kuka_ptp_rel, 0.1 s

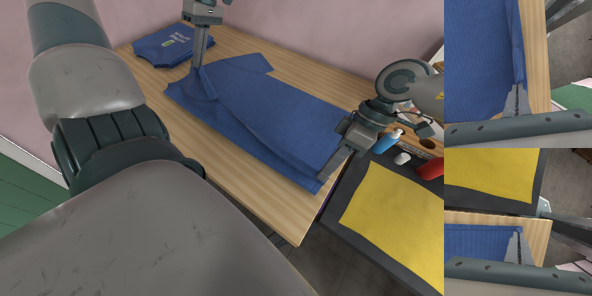R joints 94 5 -98 95 -66 87 -14, 447 73 64, -35 -7 -93, -91 -19 36, 4. L joints -17 109 11 100 114 -97 -65, 396 585 152, -32 -7 -95, -92 -20 33, 3. Torso joints 607. Base. Head 53 56. Camera 98 60 520, 34 45 -83, 79 -61 0

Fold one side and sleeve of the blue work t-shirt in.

R: PTP_REL {A1 -0.61, A2 -0.54, A3 -0.09, A4 -2.06, A5 0.84, A6 1.09, A7 -1.31}
R: GRIP(1.3)
L: PTP_REL {A1 -4.08, A2 1.57, A3 1.30, A4 -2.44, A5 1.00, A6 1.49, A7 -1.55}
L: GRIP(3.2)
